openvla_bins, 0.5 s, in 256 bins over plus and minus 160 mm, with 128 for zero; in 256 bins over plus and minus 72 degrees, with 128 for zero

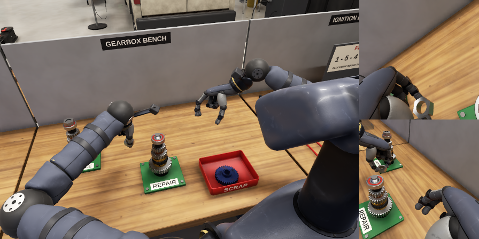R 98 -10 857, -27 93 25, -78 -36 51, 63, tips 15 8 124, 24 86 125, 6 86 125, -10 40 66, -21 39 60. L -181 75 880, 2 79 61, 35 56 -75, 15, tips 15 -26 124, 15 -68 125, 7 -44 64, -10 -41 57, -21 -41 52. Camera 1572, -2 -80 -61

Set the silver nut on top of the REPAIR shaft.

128 128 128 128 128 128 168 128 128 128 128 128 128 128 128 128 128 128 128 128 128 128 194 95 82 128 112 115 1 128 128 128 128 128 128 128 127 127 127 127 127 128 127 127
